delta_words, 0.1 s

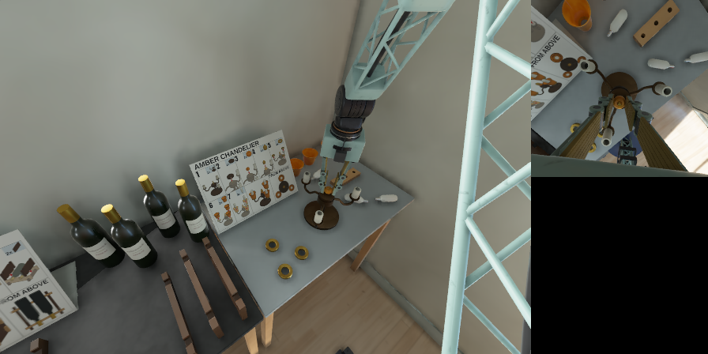R 241 602 574, 0 100 0, 96 0 -28, 29. Base. Camera 780, 0 69 72, 100 0 0

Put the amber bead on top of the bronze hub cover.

R down 7 tipaway 0 close 5
